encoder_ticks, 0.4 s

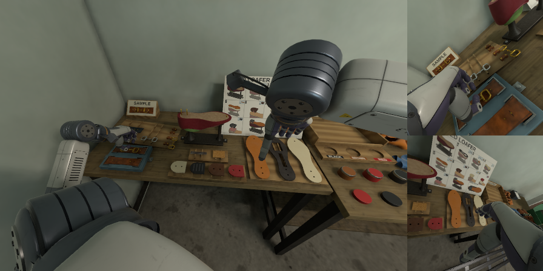R joints 110 7 -83 107 -104 100 -82, 443 83 263, 0 0 -100, 100 0 0, 96, tips 15 -12 123, 21 106 124, 4 106 125, -13 107 122, -28 104 102. L joints -29 31 68 117 62 -81 -11, 289 601 51, 14 -2 -99, -94 -32 -13, 4, tips 17 -34 106, 18 -61 108, 7 -44 74, -10 -40 66, -21 -39 60. Torso joints 593. Base. Head 38 42. Camera 116 51 532, 59 46 -66, 61 -79 0
3302,2129,1108,3270,859,3182,1114,96,15,-12,123,21,106,124,4,106,125,-13,107,122,-28,104,102,1719,2406,2820,3377,2748,1127,1921,4,17,-34,106,18,-61,108,7,-44,74,-10,-40,66,-21,-39,60,593,0,0,2048,2480,2521

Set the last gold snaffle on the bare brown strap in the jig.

3302,2129,1108,3270,859,3182,1114,96,15,-12,123,21,106,124,4,106,125,-13,107,122,-28,104,102,1774,2377,2688,3509,2471,1100,2211,4,17,-34,106,18,-61,108,7,-44,74,-10,-41,65,-21,-39,60,593,0,0,2048,2479,2521
